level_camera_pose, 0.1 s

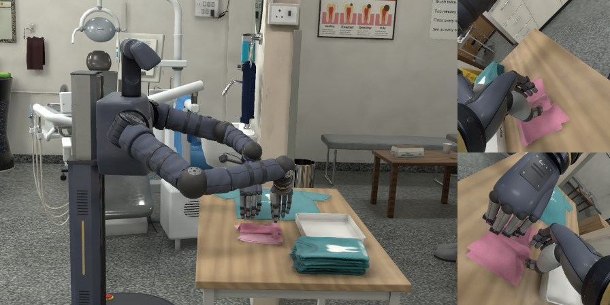R 180 630 1927, 0 100 -4, 4 4 100, 31, tips 15 24 124, 21 70 125, 4 70 125, -13 71 122, -28 73 109. L 77 633 1969, 0 100 4, 5 -4 100, 31, tips 15 -24 124, 21 -70 125, 4 -70 125, -12 -70 121, -28 -72 109. Base. Camera 705, 1 21 98, 100 -3 0
R545658732500600496504504600031t500500500i500500500m500500500r500500500l500500500 L519658742500600504505496600031t500500500i500500500m500500500r500500500l500500500 B500500500

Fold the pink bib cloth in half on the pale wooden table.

R543656727500600493504507600031r500500499 L520657747500600508504492600031i500499500m500500499
